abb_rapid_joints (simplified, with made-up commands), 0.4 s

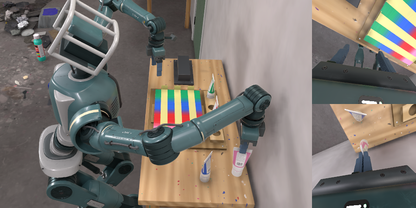R joints 134 50 -124 68 -66 102 -142, 498 -411 187, 0 -1 -100, 42 91 -1, 1. L joints 144 41 -119 116 -51 84 63, 356 159 152, 1 0 -100, 1 -100 0, 80. Torso joints 258. Base. Camera 47 -1014 957, 19 74 -64, 97 -25 1
T_ROB_R: MoveAbsJ [134.3,49.9,-123.9,68.2,-66.1,102.3,-142.4], v10, fine, tool0;
T_ROB_R: g_MoveTo 1.3;
T_ROB_L: MoveAbsJ [144.4,40.7,-119.0,115.8,-50.8,83.8,63.0], v10, fine, tool0;
T_ROB_L: g_MoveTo 80.3;
Set_torso [258.4];
Set_base [0.0,0.0,0.0];

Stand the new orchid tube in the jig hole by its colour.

T_ROB_R: MoveAbsJ [134.6,45.6,-123.0,71.5,-63.0,100.9,-117.9], v150, fine, tool0;
T_ROB_R: g_MoveTo 0.2;
